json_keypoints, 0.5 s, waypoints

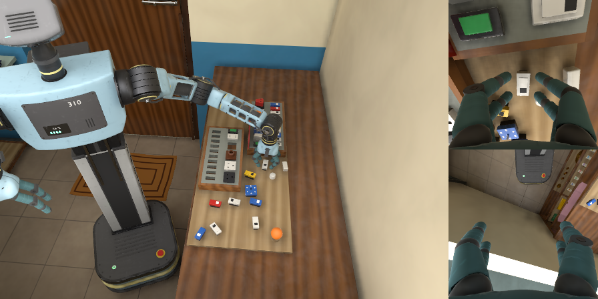R 380 -129 427, 0 0 -100, 0 100 0, 112, tips 19 -66 131, 19 66 131, -19 66 131, -19 -66 131. L 156 655 47, 0 -1 -100, 51 86 0, 36, tips 18 27 131, 19 -26 131, -19 -26 131, -19 27 131. Base. Camera 926 226 1132, -62 20 -76, 30 95 0
{"right": {"points": [380.0, -129.2, 547.5, 379.8, -195.1, 427.5, 379.9, -63.4, 427.4], "thumb": [18.6, -65.9, 131.1], "index": [18.6, 65.7, 131.2], "middle": [-18.6, 65.7, 131.2], "ring": [-18.6, -65.7, 131.2]}, "left": {"points": [156.3, 655.5, 166.8, 170.7, 679.2, 46.6, 141.8, 630.7, 46.9], "thumb": [18.4, 26.5, 131.4], "index": [18.6, -26.1, 131.4], "middle": [-18.6, -26.5, 130.9], "ring": [-18.6, 26.6, 131.2]}, "base": [0.0, 0.0, 0.000]}

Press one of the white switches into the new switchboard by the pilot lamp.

{"right": {"points": [379.7, -129.6, 547.3, 379.6, -195.4, 427.3, 379.6, -63.7, 427.3], "thumb": [18.6, -65.8, 131.2]}, "left": {"points": [156.4, 655.3, 160.1, 162.5, 665.1, 40.1, 150.7, 645.3, 40.1], "thumb": [18.4, 11.6, 128.5], "index": [18.6, -7.2, 126.5], "middle": [-18.6, -9.0, 127.0], "ring": [-18.6, 8.1, 127.2]}}
